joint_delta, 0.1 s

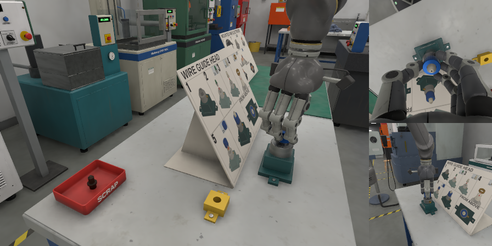R joints 49 24 -12 132 6 29 -98, 255 -336 967, 1 1 -100, 95 33 1, 38, tips 0 -29 176, 30 20 176, 0 32 178, -30 20 176. Torso joints 862. Base. Camera 671 30 1236, -33 -83 -46, -93 37 0

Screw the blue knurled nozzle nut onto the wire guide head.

R431509428501562507719485t500510497i500500500m500484497r500500500
